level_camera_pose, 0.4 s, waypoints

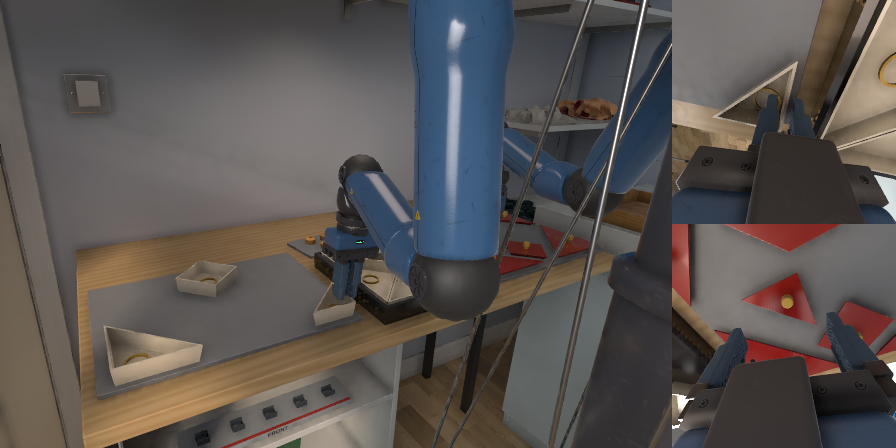R 390 352 1074, 0 100 0, 96 0 28, 94. L 30 394 733, -9 99 -5, 86 10 50, 17. Base. Camera 438, 1 33 94, 100 -3 0
R597588519500600500596500528094 L507598433491599495586510550017 B500500500

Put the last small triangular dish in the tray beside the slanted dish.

R598588519 L507601433491599495586510550000
